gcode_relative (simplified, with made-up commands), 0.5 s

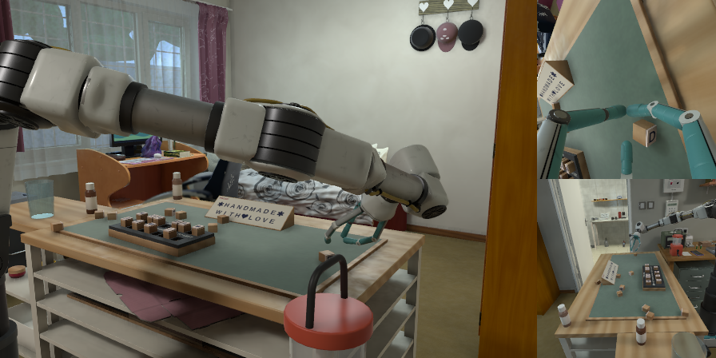R 636 -460 67, 36 63 -68, -73 -26 -63, 26, tips 0 -7 200, 6 3 199, -39 23 200. Base. Camera -362 -863 398, 84 52 -17, 53 -85 0

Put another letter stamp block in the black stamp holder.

G91 G1 X-10.9 Y5.7 Z-7.2 A0.1 B0.1 C-0.5 S25.6
